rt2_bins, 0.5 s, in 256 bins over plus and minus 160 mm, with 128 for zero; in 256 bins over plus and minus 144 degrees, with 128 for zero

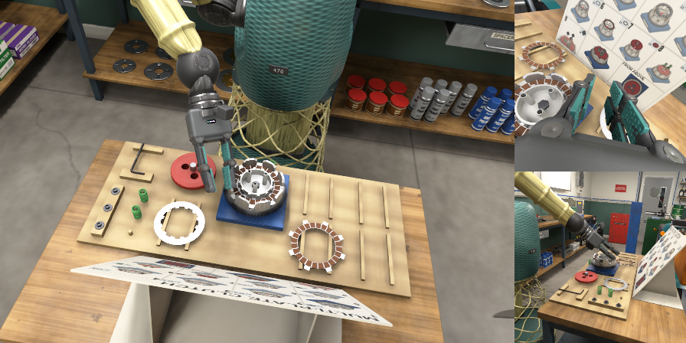R 724 -30 135, 70 40 -59, 54 -84 6, 28. Camera 1171 104 752, -62 -8 -78, -23 97 8

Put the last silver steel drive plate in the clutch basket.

0 157 79 88 129 130 103 191
